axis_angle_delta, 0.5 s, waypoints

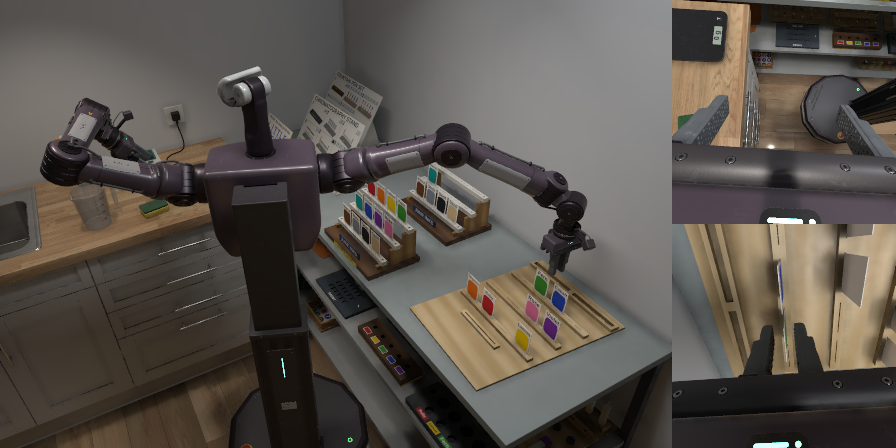R -106 -797 149, 1 1 -100, -33 94 1, 20. L 333 379 360, 22 -60 -77, -94 -35 0, 110. Base. Camera -1266 -130 1162, 82 -4 -57, -8 -100 -5

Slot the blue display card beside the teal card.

right position: -2.3 -0.8 -3.0; rotation: -0.80 0.30 -0.52 0.3
left position: 0.1 0.0 0.0; rotation: 0.92 0.31 0.22 0.1
base: 0.0 0.0 0.0
